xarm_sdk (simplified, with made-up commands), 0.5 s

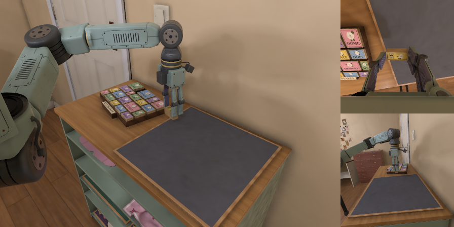R 689 -100 99, -1 -1 -100, -46 -89 1, 55. Base. Camera 107 -429 494, 73 42 -53, 50 -87 0
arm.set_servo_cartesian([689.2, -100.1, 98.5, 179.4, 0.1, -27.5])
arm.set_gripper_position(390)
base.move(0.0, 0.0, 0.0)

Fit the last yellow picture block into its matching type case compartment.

arm.set_servo_cartesian([757.6, 8.7, 98.3, 179.9, -0.1, 8.9])
arm.set_gripper_position(320)
base.move(-0.1, 0.0, 0.0)
